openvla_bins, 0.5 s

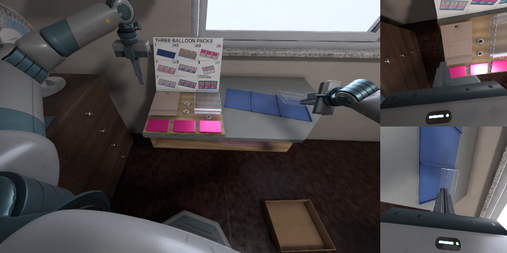R 572 -123 695, 18 -7 98, 18 -98 -11, 1. L -223 -211 646, 0 64 77, 100 3 -3, 0. Base. Head 18 50. Camera 544, 0 -64 -77

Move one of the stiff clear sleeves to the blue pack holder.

133 122 152 128 128 128 1 128 128 128 128 128 128 0 128 128 128 128 128
